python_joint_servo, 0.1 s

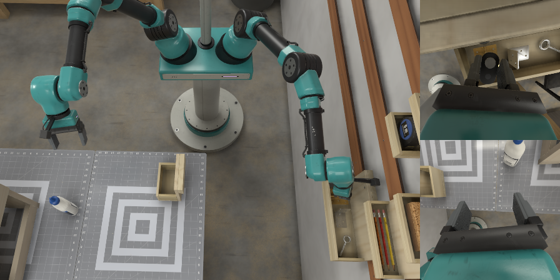R joints 5 21 78 -13 48 -13, 693 -448 249, 54 9 -84, 15 -99 -1, 83. L joints 8 53 51 -47 64 75, 818 519 52, 17 41 -90, 93 -37 0, 33. Camera 1121 9 1253, -39 1 -92, 1 100 0
right.servo_j([0.083, 0.364, 1.356, -0.220, 0.835, -0.233])
right.gripper.move(0.083)
left.servo_j([0.144, 0.931, 0.898, -0.822, 1.121, 1.317])
left.gripper.move(0.033)

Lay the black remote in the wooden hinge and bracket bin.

left.servo_j([0.150, 0.947, 0.877, -0.820, 1.121, 1.309])
left.gripper.move(0.000)
